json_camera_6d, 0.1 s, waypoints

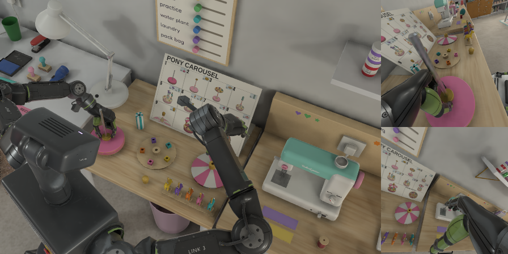R 97 40 1209, -3 62 78, 72 -53 45, 96, tips 15 -12 123, 21 106 124, 4 106 125, -13 107 122, -28 104 102. L -341 33 1652, -2 86 50, -100 0 -4, 20, tips 15 -22 124, 14 -69 125, 6 -44 64, -10 -42 57, -22 -41 52. Base. Camera 1329, 3 -62 -78
{"right": {"position": [0.097, 0.040, 1.209], "rotation": [-0.690, -0.578, 0.436, 0.723, -0.527, 0.447], "gripper": 0.096, "thumb": [0.015, -0.012, 0.123], "index": [0.021, 0.106, 0.124], "middle": [0.004, 0.106, 0.125], "ring": [-0.013, 0.107, 0.122], "little": [-0.028, 0.104, 0.102]}, "left": {"position": [-0.341, 0.033, 1.652], "rotation": [0.030, 0.503, -0.864, -0.999, 0.000, -0.035], "gripper": 0.020, "thumb": [0.015, -0.022, 0.124], "index": [0.014, -0.069, 0.125], "middle": [0.006, -0.044, 0.064], "ring": [-0.010, -0.042, 0.057], "little": [-0.022, -0.041, 0.052]}, "base": [0.000, 0.000, 0.000]}

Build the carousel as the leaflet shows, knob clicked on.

{"right": {"position": [0.097, 0.040, 1.209], "rotation": [-0.690, -0.578, 0.435, 0.723, -0.527, 0.446], "gripper": 0.096, "thumb": [0.015, -0.012, 0.123], "index": [0.021, 0.106, 0.124], "middle": [0.004, 0.106, 0.125], "ring": [-0.013, 0.107, 0.122], "little": [-0.028, 0.104, 0.102]}, "left": {"position": [-0.341, 0.034, 1.653], "rotation": [0.030, 0.504, -0.863, -0.999, 0.001, -0.034], "gripper": 0.005, "thumb": [0.015, -0.024, 0.124], "index": [0.014, -0.067, 0.125], "middle": [0.006, -0.044, 0.065], "ring": [-0.011, -0.042, 0.057], "little": [-0.021, -0.040, 0.052]}, "base": [0.000, 0.000, 0.000]}
